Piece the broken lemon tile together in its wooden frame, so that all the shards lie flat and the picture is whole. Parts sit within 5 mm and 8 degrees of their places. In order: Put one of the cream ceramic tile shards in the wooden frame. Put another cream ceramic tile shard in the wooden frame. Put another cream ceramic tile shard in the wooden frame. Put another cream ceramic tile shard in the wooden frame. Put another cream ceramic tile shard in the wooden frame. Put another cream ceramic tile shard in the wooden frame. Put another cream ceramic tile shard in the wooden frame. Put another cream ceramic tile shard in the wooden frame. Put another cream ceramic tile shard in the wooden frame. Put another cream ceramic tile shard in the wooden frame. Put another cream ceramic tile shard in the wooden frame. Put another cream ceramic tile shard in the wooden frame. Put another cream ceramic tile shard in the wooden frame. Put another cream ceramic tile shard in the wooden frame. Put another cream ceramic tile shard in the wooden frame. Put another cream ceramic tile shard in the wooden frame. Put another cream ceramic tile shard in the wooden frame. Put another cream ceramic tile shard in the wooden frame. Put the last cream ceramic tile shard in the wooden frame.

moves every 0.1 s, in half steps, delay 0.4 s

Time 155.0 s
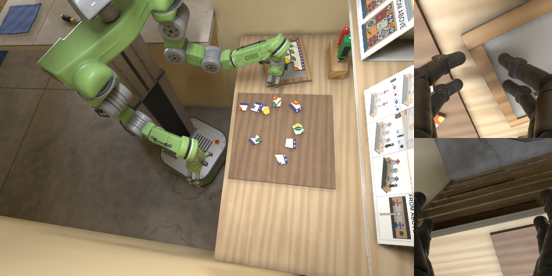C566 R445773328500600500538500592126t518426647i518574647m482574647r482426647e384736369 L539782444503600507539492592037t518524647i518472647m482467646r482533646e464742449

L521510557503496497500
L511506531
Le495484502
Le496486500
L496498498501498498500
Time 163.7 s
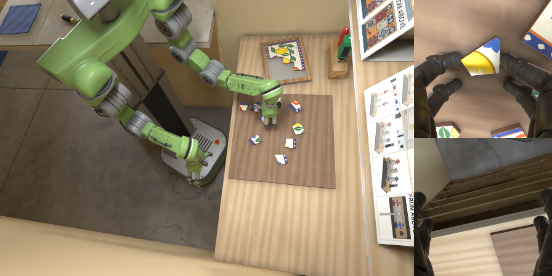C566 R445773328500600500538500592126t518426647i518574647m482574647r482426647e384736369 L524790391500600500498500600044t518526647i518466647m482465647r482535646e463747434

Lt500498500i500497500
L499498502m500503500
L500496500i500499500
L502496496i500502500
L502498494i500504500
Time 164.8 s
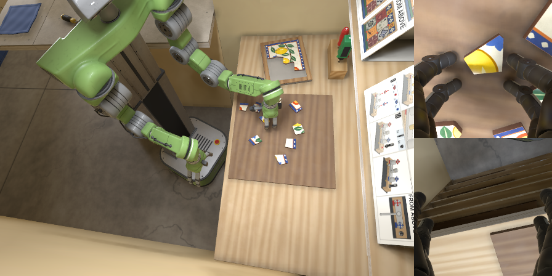C566 R445773328500600500538500592126t518426647i518574647m482574647r482426647e384736369 L525790390500600500498500600055t518534646i518463647m482466646r482535646e464747433

Lt500494500
hold
hold
Lt500497500
Lt500496500
Lt500495499
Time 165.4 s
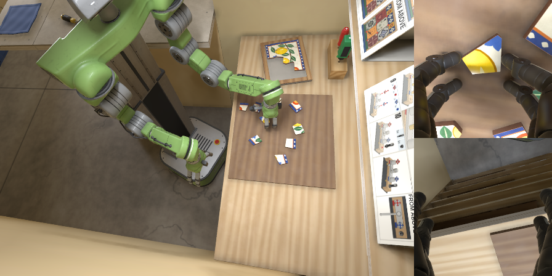C566 R445773328500600500538500592126t518426647i518574647m482574647r482426647e384736369 L525790390500600500498500600044t518526647i518467647m482466646r482535646e464747433

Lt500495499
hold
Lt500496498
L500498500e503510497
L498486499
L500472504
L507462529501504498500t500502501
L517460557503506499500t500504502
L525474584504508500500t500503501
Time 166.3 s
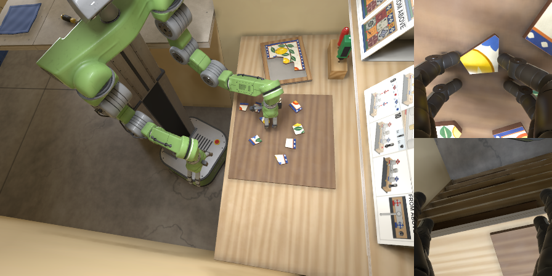C566 R445773328500600500538500592126t518426647i518574647m482574647r482426647e384736369 L525790390500600500498500600042t518523646i518465647m482466646r482535646e464748433

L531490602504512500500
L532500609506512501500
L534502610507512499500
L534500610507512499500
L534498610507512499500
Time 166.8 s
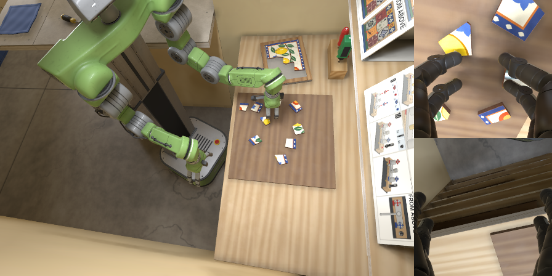C566 R445773328500600500538500592126t518426647i518574647m482574647r482426647e384736369 L529782404501600501503499600041t518525647i518468647m482466646r482535646e464744439

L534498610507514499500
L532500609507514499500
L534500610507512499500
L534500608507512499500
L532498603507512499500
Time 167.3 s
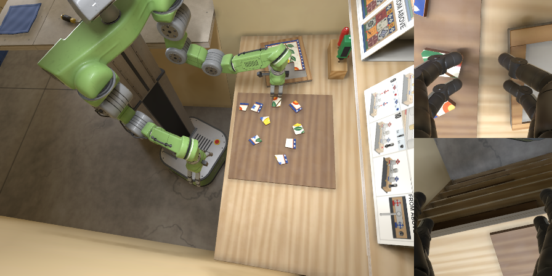C566 R445773328500600500538500592126t518426647i518574647m482574647r482426647e384736369 L538782431502600505514494599041t518525647i518468647m482466646r482535646e465742446

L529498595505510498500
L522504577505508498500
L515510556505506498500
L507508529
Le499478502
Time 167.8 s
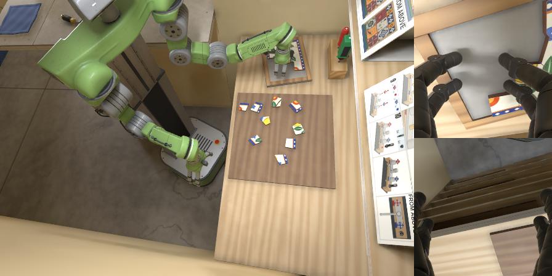C566 R445773328500600500538500592126t518426647i518574647m482574647r482426647e384736369 L547782461503599510526489596041t518525647i518468647m482466646r482535646e471741454

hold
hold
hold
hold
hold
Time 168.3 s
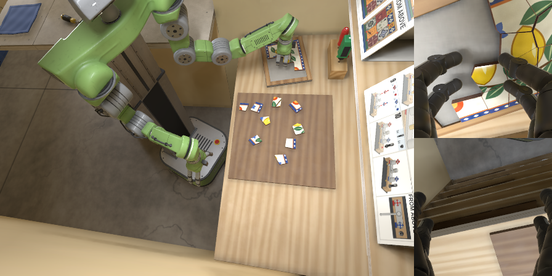C566 R445773328500600500538500592126t518426647i518574647m482574647r482426647e384736369 L551784473504599512530487595041t518525647i518468647m482466646r482535646e474740458

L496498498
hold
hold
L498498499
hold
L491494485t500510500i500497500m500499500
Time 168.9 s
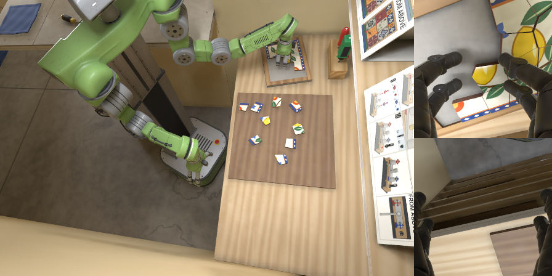C566 R445773328500600500538500592126t518426647i518574647m482574647r482426647e384736369 L550784473504599513530487595041t518525647i518468647m482466646r482535646e473740458

L480488459497496501500t500515500i500492500m500495500r500505500
L468488428496492500500
L458492404496490500500
L452496393496488500500
L450498387495488502500
L450500387493488501500
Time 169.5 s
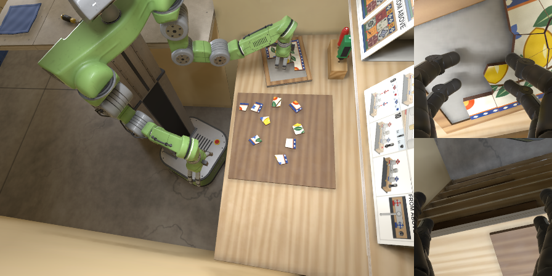C566 R445773328500600500538500592126t518426647i518574647m482574647r482426647e384736369 L548783467504599512528488595056t518536647i518464647m482463646r482537646e472740457

L451500390493488501500
L451498390493488501500
L452498388493488501500
L452500388492488503500
L451500390494488504500
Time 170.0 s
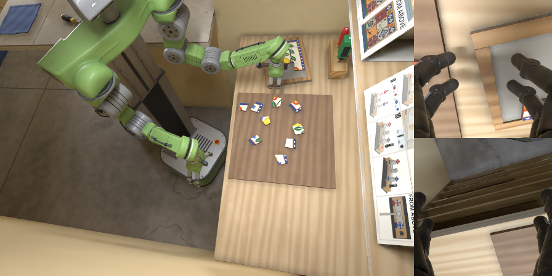C566 R445773328500600500538500592126t518426647i518574647m482574647r482426647e384736369 L536782437503600508517492598063t518539646i518461647m482461646r482539646e463743449

L452498393495490502500
L455500396493490501500
L460498409493490501500
L468498432495492502500
L480498459
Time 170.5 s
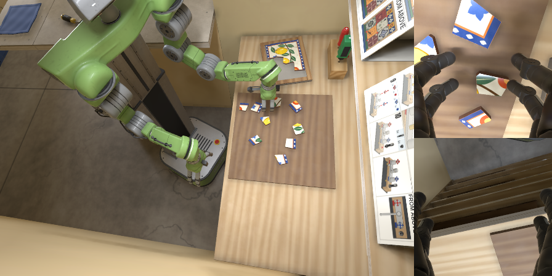C566 R445773328500600500538500592126t518426647i518574647m482574647r482426647e384736369 L523782407501600504506496600063t518539646i518461647m482461646r482539646e459745441

L492498483
hold
hold
hold
hold
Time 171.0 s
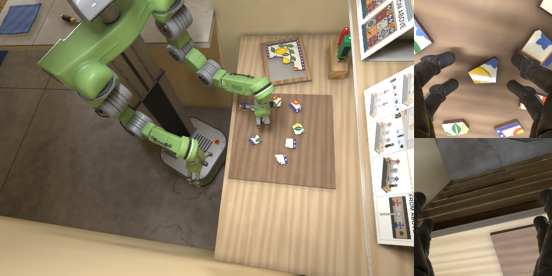C566 R445773328500600500538500592126t518426647i518574647m482574647r482426647e384736369 L516782388500600501500499600063t518539646i518461647m482461646r482539646e459746434

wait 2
L501498503
hold
L499500502
Le490472509
hold
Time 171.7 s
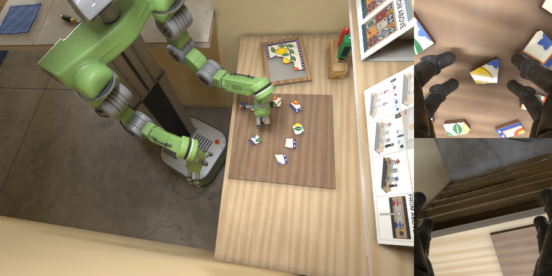C566 R445773328500600500538500592126t518426647i518574647m482574647r482426647e384736369 L516782388500600500500500600063t518539646i518461647m482461646r482539646e460746434

hold
L498520504498498499500t500497500i500503500m500503500r500497500
L498542504t500495500i500505500m500505500r500495500e493522506
L499540502500498500500t500495500
L499524502t500498500
L497510501t500494499i500508499m500508499r500492499
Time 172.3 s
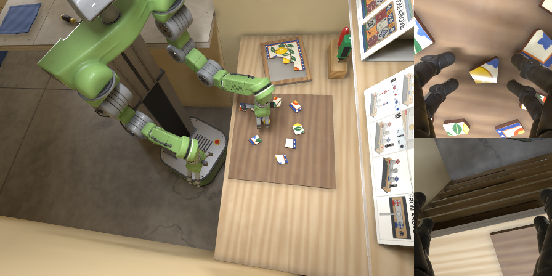C566 R445773328500600500538500592126t518426647i518574647m482574647r482426647e384736369 L516782388500600500500500600063t518539646i518461647m482461646r482539646e460746434

Lt500499500i500502500m500502500r500498500
Lt500495499i500507499m500507499r500493499
Lt500502501i500498501m500497501r500502501
Lm500502501r500498501
Lm500502501r500498501
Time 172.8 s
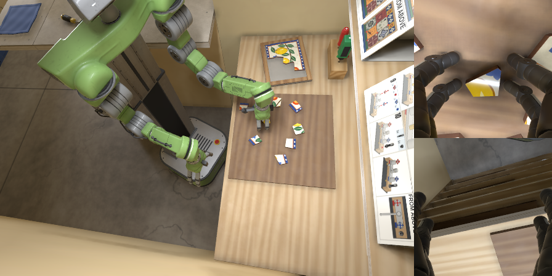C566 R445773328500600500538500592126t518426647i518574647m482574647r482426647e384736369 L516790388500600500498500600052t518534646i518466646m482467646r482534646e459750435

Lt500501500m500502501
Lm500502501r500498501
Lm500502501r500498501
Lm500503501
hold
Lm500504500r500498500
Lm500503500r500497500
L499502502
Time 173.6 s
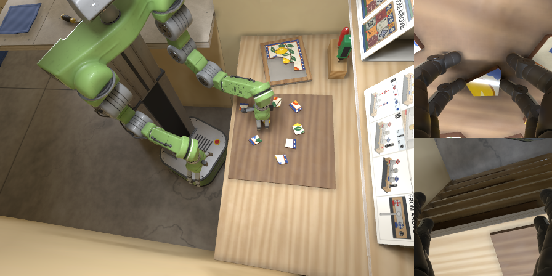C566 R445773328500600500538500592126t518426647i518574647m482574647r482426647e384736369 L516790388500600500499500600051t518534647i518467647m482470648r482530648e458750435

hold
hold
hold
L499500502
L499498502
L499496502
L499490502
L499486502
L497488501
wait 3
L500486500
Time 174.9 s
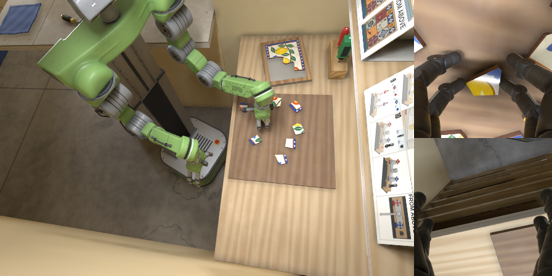C566 R445773328500600500538500592126t518426647i518574647m482574647r482426647e384736369 L516788389500600500499500600051t518534647i518467647m482471649r482529648e459749435

L502472505
L506472531500502500500
L514478560503506499500
L524488586504508500500
L532496605504508500500
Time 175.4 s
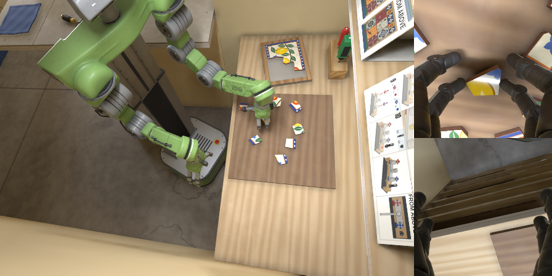C566 R445773328500600500538500592126t518426647i518574647m482574647r482426647e384736369 L516786388500600500499500600051t518534647i518467647m482471649r482529648e459748434

L533500612505508498500
L534500614507510499500
L534498614507510499500
L532498614507510499500
L532500614507510499500
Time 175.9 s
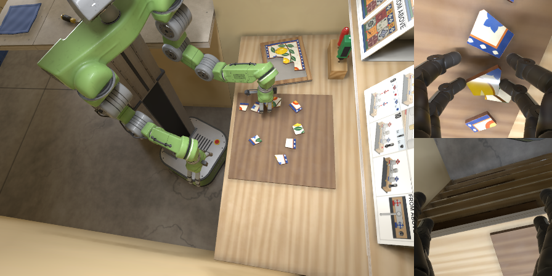C566 R445773328500600500538500592126t518426647i518574647m482574647r482426647e384736369 L522782409501600502504498600051t518534647i518467647m482471649r482529648e457745441

L532500614507508499500
L534500614507508499500
L532500614507510499500
L532498609505510498500
L529500599505508498500
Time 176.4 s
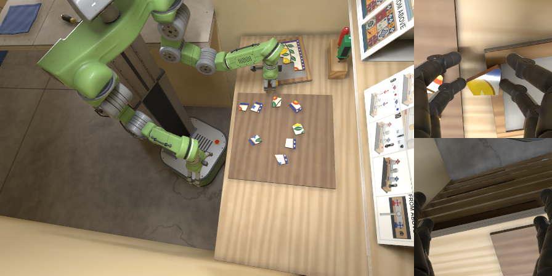C566 R445773328500600500538500592126t518426647i518574647m482574647r482426647e384736369 L531782440502600506514493599051t518534647i518467647m482471649r482529648e457743449

L524504582505506498500
L516508559504504500500
L507504529
L501500507503502499500
hold
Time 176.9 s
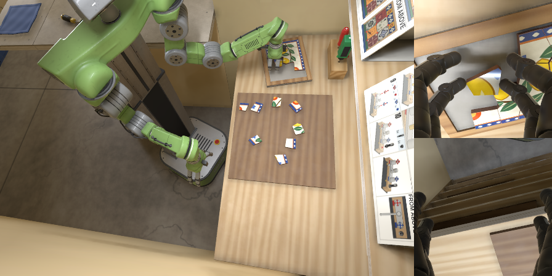C566 R445773328500600500538500592126t518426647i518574647m482574647r482426647e384736369 L539783469503599510521490597051t518534647i518467647m482471649r482529648e463742456

hold
hold
hold
hold
hold
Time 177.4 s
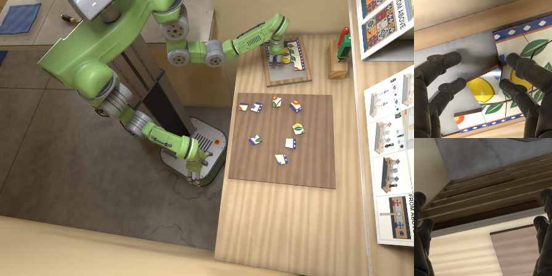C566 R445773328500600500538500592126t518426647i518574647m482574647r482426647e384736369 L541784475503599512523488596051t518534647i518467647m482471649r482529648e466742458

L496498498
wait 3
L499502502
L498506504
L497512503
L497518501
L499512502
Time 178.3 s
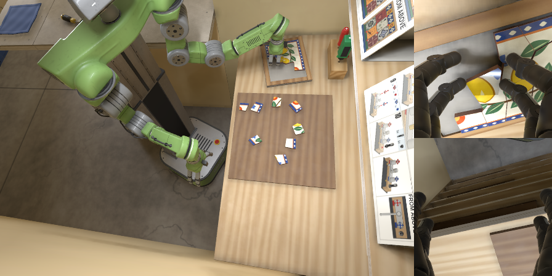C566 R445773328500600500538500592126t518426647i518574647m482574647r482426647e384736369 L541784474503599512523488596051t518534647i518467647m482471649r482529648e465742458

L501504503
L501500503
L500500504
hold
hold
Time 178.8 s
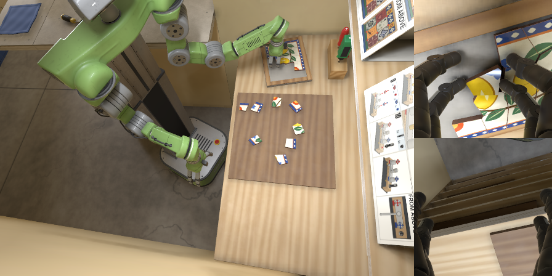C566 R445773328500600500538500592126t518426647i518574647m482574647r482426647e384736369 L541787475503599512523488596051t518534647i518467647m482471649r482529648e465744458

Lr500498500
hold
Lm500502500r500499500
Lm500501500
L498502499m500499500r500501500
L498500499t500502500i500498500m500499500r500502500
Lt500503500i500497500m500498500r500503500
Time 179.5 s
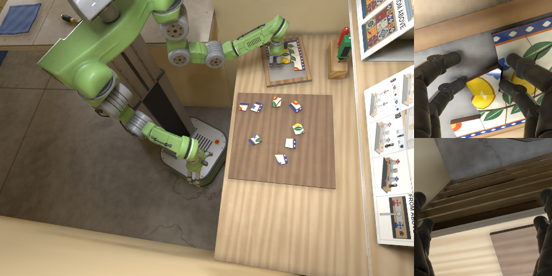C566 R445773328500600500538500592126t518426647i518574647m482574647r482426647e384736369 L541787476503599512523488596051t518534647i518467647m482470649r482529648e466744458

Lt500504500i500496500m500497500r500503500
Lt500506500i500494500m500493499r500508500
Lt500507500i500493500m500488498r500515499
L497496501t500504500i500496500m500489498
L497484501t500500499m500491498r500505499
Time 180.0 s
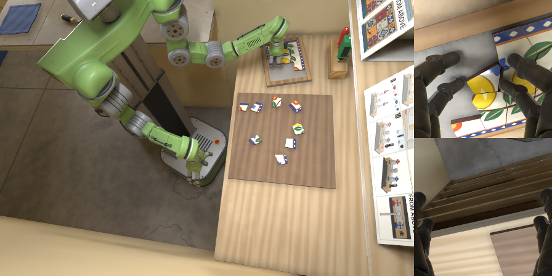C566 R445773328500600500538500592126t518426647i518574647m482574647r482426647e384736369 L542787475503599512523488596055t518536647i518465647m482469649r482530648e465744458

L498472495499496497500t500498500m500498499
L495474470497480497500m500502500r500497500
L492482442494460498500
L491490414493440497500
L490496396493426495500
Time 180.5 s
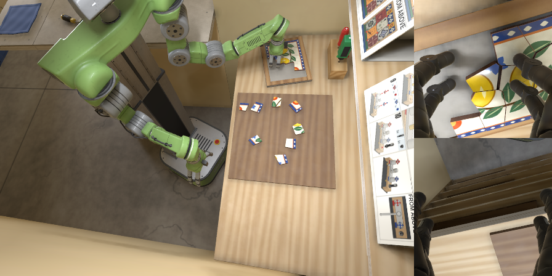C566 R445773328500600500538500592126t518426647i518574647m482574647r482426647e384736369 L542785476503599512523488597066t518541646i518459647m482456647r482543647e466744458

L489498389493422495500e501502472
L489498387491420496500e501494472
L487498388490420498500
L487498388490420498500
L490498391492424499500
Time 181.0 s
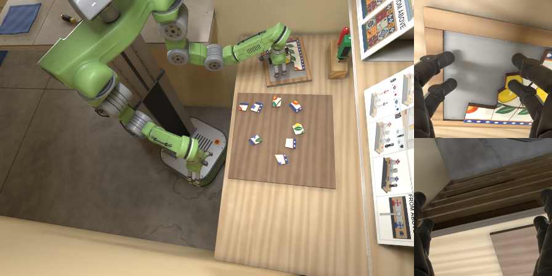C566 R445773328500600500538500592126t518426647i518574647m482574647r482426647e384736369 L540782455502600509473492596065t518540647i518459647m482459647r482541647e466744454

L490498400492430499500
L491498420494442499500
L493498445494458499500
L495498470496478500500
hold
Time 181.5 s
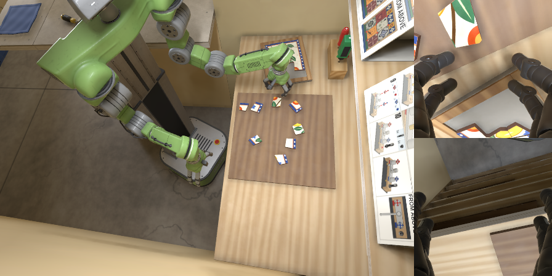C566 R445773328500600500538500592126t518426647i518574647m482574647r482426647e384736369 L538782424500600503415499553065t518540647i518459647m482459647r482541647e468745445

hold
hold
hold
L498522504t500497500i500503500m500503500r500497500
L498544504t500495500i500505500m500505500r500495500e493522506
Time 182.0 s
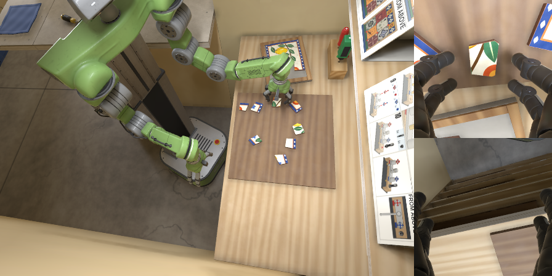C566 R445773328500600500538500592126t518426647i518574647m482574647r482426647e384736369 L537782414500600500404500529065t518540647i518459647m482459647r482541647e470747440

L498542504t500495500e491512505
L499526502t500495500i500505500m500505500r500495500e494506504
Lt500496500i500505500m500505500r500495500
Lt500496499i500506499m500506499r500494499
Lt500492499i500512498m500511498r500488498
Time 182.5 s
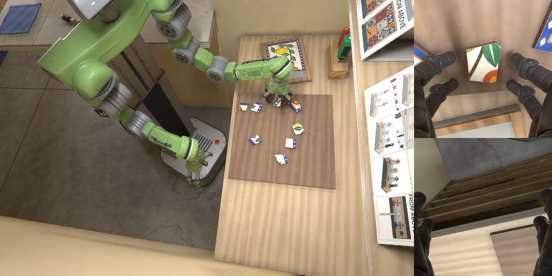C566 R445773328500600500538500592126t518426647i518574647m482574647r482426647e384736369 L537789414500600500404500529057t518536647i518463647m482463647r482537647e469750441

Lt500490498i500515497m500514497r500484497
Lt500499501i500501501m500501501r500499501
Lt500501501i500499501m500498501r500502501
Lt500497500i500504500m500503500r500497500
L497500501t500492498i500510498m500510498r500490498
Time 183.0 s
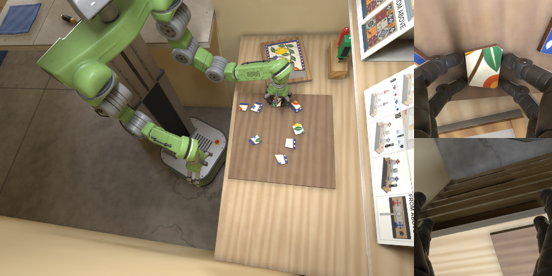C566 R445773328500600500538500592126t518426647i518574647m482574647r482426647e384736369 L537790414500600500404500529041t518528646i518472646m482472646r482528646e468750441

Lt500491497i500514496m500513496r500487496
Lm500512497r500488497
Lm500511497
L497496501i500512497
L497486501
L499472502500504500500
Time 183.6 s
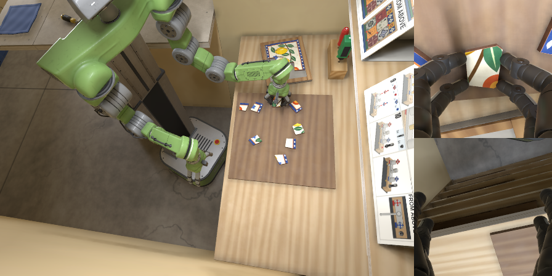C566 R445773328500600500538500592126t518426647i518574647m482574647r482426647e384736369 L537790414500600500404500529037t518526646i518474646m482475646r482525646e468750441

L505460515501524498500
L512458529500548496500
L517474542500572496500
L520490550502588496500
L521498552504594495500
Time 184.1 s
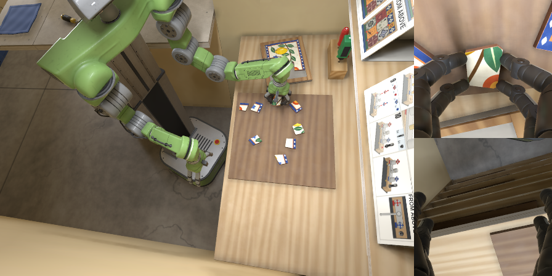C566 R445773328500600500538500592126t518426647i518574647m482574647r482426647e384736369 L537787415500600500405500533037t518526646i518474646m482475646r482525646e469749441

L523498553505594493500
L522500555505594493500
L522498555507594494500
L520498554509594495500
L521498552509594495500
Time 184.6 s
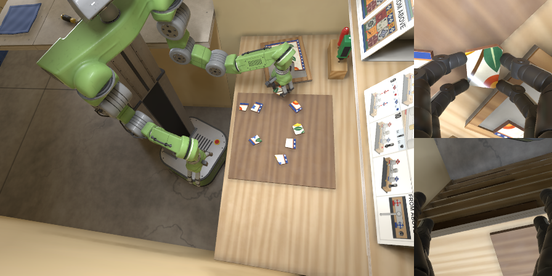C566 R445773328500600500538500592126t518426647i518574647m482574647r482426647e384736369 L543782427504600500453502588037t518526646i518474646m482475646r482525646e469744445

L521498552509594495500
L521498552509594493500
L521498552509596493500
L520498554511594494500
L521496552511590494500
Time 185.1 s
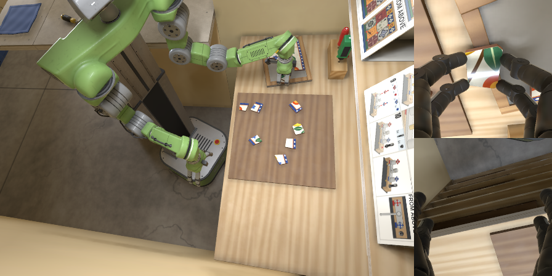C566 R445773328500600500538500592126t518426647i518574647m482574647r482426647e384736369 L549782442509600500539497592037t518526646i518474646m482475646r482525646e470741450

L519500547511584494500
L515506537510566496500
L509510525509546495500
L503506514503526497500
hold
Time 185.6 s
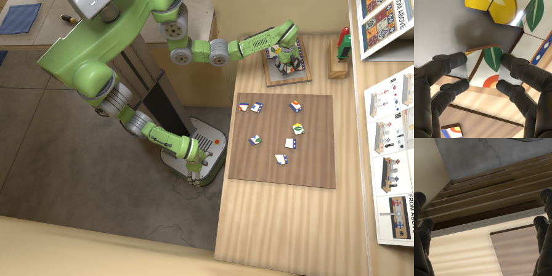C566 R445773328500600500538500592126t518426647i518574647m482574647r482426647e384736369 L555782456513599499595488529037t518526646i518474646m482475646r482525646e472738455

L497496501501500498500
hold
L498498499
L498500499
L498512499
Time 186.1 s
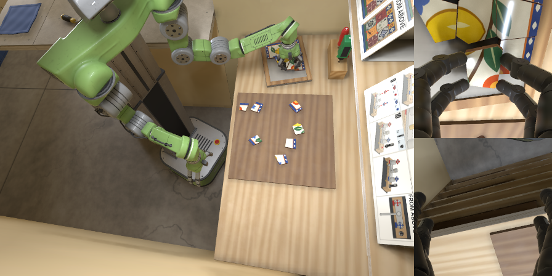C566 R445773328500600500538500592126t518426647i518574647m482574647r482426647e384736369 L558784461515599499599485498037t518526646i518474646m482475646r482525646e473737457

L497522501
L499516502
L498504504
hold
L497498503
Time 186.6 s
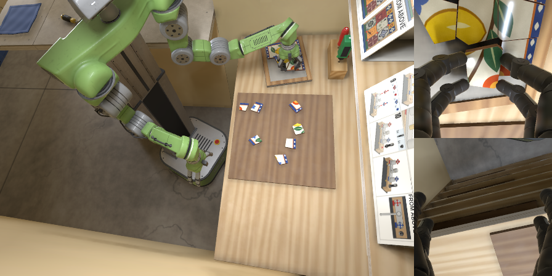C566 R445773328500600500538500592126t518426647i518574647m482574647r482426647e384736369 L558786461515599500599485499037t518526646i518474646m482475646r482525646e472738457

hold
hold
hold
L497500501t500496500i500506499m500506499r500494499
Lt500499500i500501500m500501500r500499500
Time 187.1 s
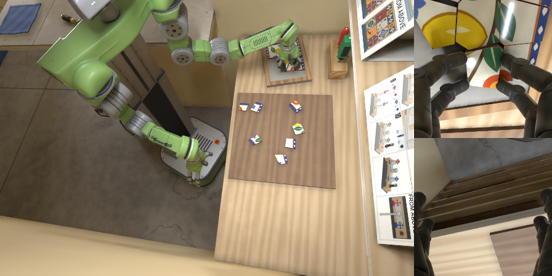C566 R445773328500600500538500592126t518426647i518574647m482574647r482426647e384736369 L558788462515599500599485499037t518526646i518474646m482475646r482525646e472739457

Lt500501500i500499500m500499500r500501500
L498498499t500502500i500498500m500498500r500502500
L498496499t500502500i500498500m500498500r500502500
L500492500t500503500i500498500m500497500r500503500
L503494499502498501500i500497500m500496500r500504500
L507496499502494501500t500502500i500497500m500496500r500504500
L509498499500496500500
L508498501t500501500
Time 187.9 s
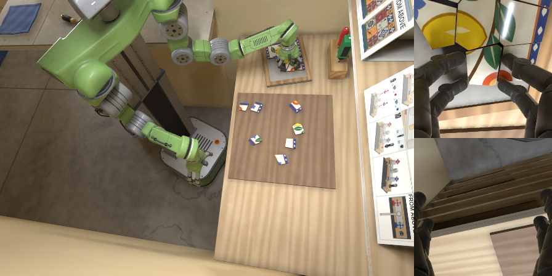C566 R445773328500600500538500592126t518426647i518574647m482574647r482426647e384736369 L558788462515599500599485499042t518529646i518471646m482473646r482528646e472739457

hold
hold
L498498499
hold
L498496499t500503500i500497500m500497500r500503500
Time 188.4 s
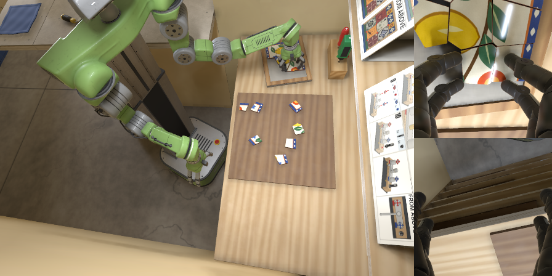C566 R445773328500600500538500592126t518426647i518574647m482574647r482426647e384736369 L560787462515599501599485501048t518532646i518468646m482468646r482532646e475738457

L498486499t500506500i500493500m500493500r500506500
L498474495500498500500i500494500m500494500
L496474474499494502500i500497500m500497500
L494482447498488504500
L495490420498480506500
L494494402497476507500
L493498395496476509500
